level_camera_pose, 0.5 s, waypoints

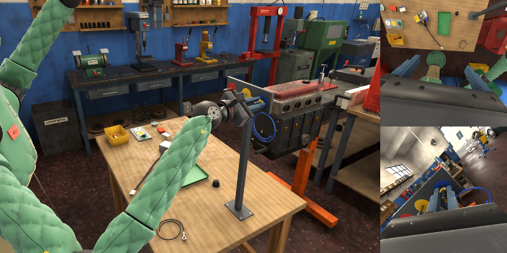R 228 297 776, 86 0 51, 44 50 -74, 16. L -135 77 1040, 0 100 0, 35 0 -94, 110. Camera 865, 0 44 90, 100 0 0
R557574444586500551544550426016 L466519510500600500535500406110

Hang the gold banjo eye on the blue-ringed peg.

R557574444586500551544550425033
